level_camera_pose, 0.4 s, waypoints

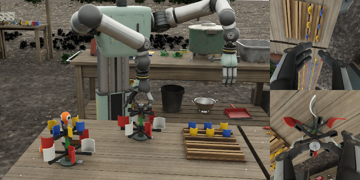R 35 542 1371, -1 100 0, -83 -1 56, 21, tips 0 -21 128, 23 79 145, 0 18 130, -23 84 142. L 450 416 1387, 0 100 0, 0 0 100, 17, tips 0 18 145, 23 -16 147, 0 -17 147, -23 -16 146. Base. Camera 1550, 0 31 95, 100 -1 0
R509635593499600500417499556021t500500500i500500500m500500500r500500500 L612604597500600500500500600017t500500500i500500500m500500500r500500500 B500500500

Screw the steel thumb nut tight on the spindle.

R510635592499600501497499600006t500504498i500499501m500489495r500494503 L613604597500600500500500600017m500499499
